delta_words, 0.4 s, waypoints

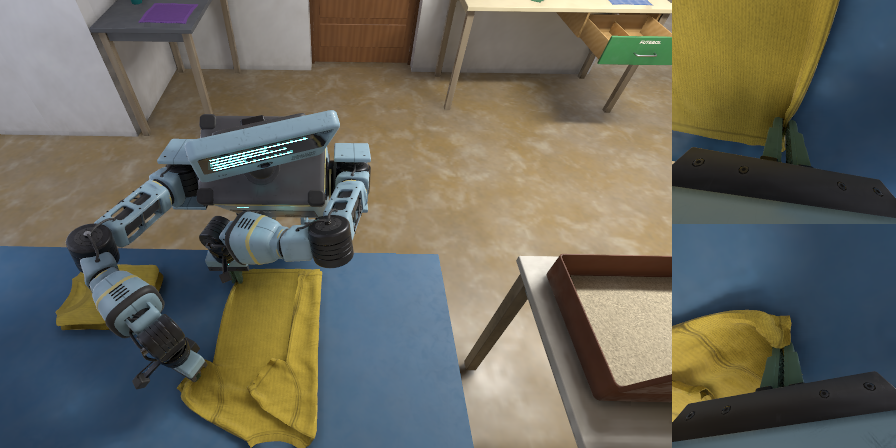R -350 986 354, 6 100 -2, -88 6 47, 3. L -288 986 635, 5 100 0, -100 5 4, 7. Base. Camera 1000, 0 76 65, 100 0 0

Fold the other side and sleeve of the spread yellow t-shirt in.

R right 16 up 44 ccw 3 tipleft 1 open 1 L right 9 up 23 near 1 tipleft 2 close 3 B500500500
